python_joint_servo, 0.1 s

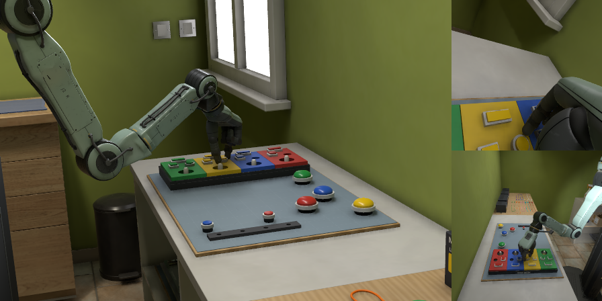R joints -36 16 107 16 -89 -23, 488 388 71, 0 0 -100, 44 90 0, 19, tips 20 30 149, 20 82 150, 8 54 76, -13 52 69. Torso joints 611. Base. Camera 678 -1611 572, -9 97 -24, 100 8 -5
arm.servo_j([-0.628, 0.286, 1.861, 0.283, -1.556, -0.405])
arm.gripper.move(0.019)
arm.move_thumb(0.020, 0.030, 0.149)
arm.move_index(0.020, 0.082, 0.150)
arm.move_middle(0.008, 0.054, 0.076)
arm.move_ring(-0.013, 0.052, 0.069)
torso.move(0.611)
base.move(0.000, 0.000, 0.000)

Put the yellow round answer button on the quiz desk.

arm.servo_j([-0.628, 0.286, 1.860, 0.283, -1.556, -0.405])
arm.gripper.move(0.022)
arm.move_thumb(0.020, 0.027, 0.149)
arm.move_index(0.020, 0.087, 0.150)
arm.move_middle(0.008, 0.052, 0.086)
arm.move_ring(-0.013, 0.049, 0.077)
